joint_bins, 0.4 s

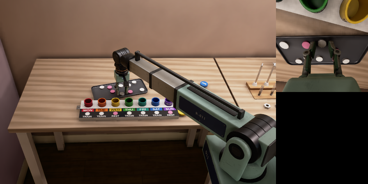R joints 54 85 138 138 0 -85 19, 477 -596 878, 0 0 -100, 96 29 0, 38. Torso joints 684. Base. Camera 467 568 1842, -5 -77 -64, -100 4 3

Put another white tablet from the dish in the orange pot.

128 128 128 128 128 128 128 101 128 128 128 128
